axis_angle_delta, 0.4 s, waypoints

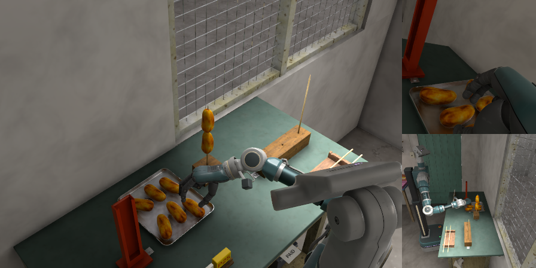R 531 -264 935, 20 43 -88, 79 46 41, 41, tips 15 19 125, 24 74 125, 7 75 125, -10 40 66, -21 39 59. Base. Camera 20 372 1930, 45 -59 -67, -80 -60 0

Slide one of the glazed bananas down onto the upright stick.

position: 3.2 9.3 -1.7; rotation: -0.62 0.18 0.76 28.7; gripper: 4.1; thumb: 0.0 0.0 0.0; index: 0.0 0.0 0.0; middle: 0.0 0.0 -0.1; ring: 0.0 0.0 0.0; little: 0.0 0.0 -0.1
base: 0.0 0.0 0.0
